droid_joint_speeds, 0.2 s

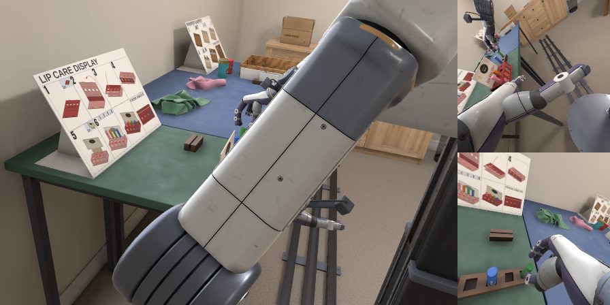R joints 17 81 -68 107 -10 -31 125, 426 -437 890, 19 20 -96, 89 -44 8, 31, tips 15 24 124, 24 70 126, 6 70 125, -10 40 66, -22 39 60. L joints 30 39 -105 121 2 -44 34, 179 8 835, -4 -2 -100, -29 96 -1, 96, tips 123 -21 42, 27 -144 97, 4 -153 102, -18 -145 97, -39 -123 85. Torso joints 857. Base. Camera 113 626 1350, 28 -84 -46, -93 -36 10

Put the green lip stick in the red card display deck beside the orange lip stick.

[-0.06, -0.15, 0.01, -0.17, -0.13, 0.03, 0.07, 0.76, 0.001, 0.017, 0.000, 0.000, -0.018, 0.000, 0.000, -0.019, 0.000, 0.000, 0.000, 0.000, 0.000, 0.000, 0.000, 0.00, 0.00, 0.00, 0.00, 0.00, 0.00, 0.00, 0.00, 0.000, 0.000, 0.000, 0.000, 0.000, 0.000, 0.000, 0.000, 0.000, 0.000, 0.000, 0.000, 0.000, 0.000, 0.000, 0.000, 0.000, 0.000, 0.00]
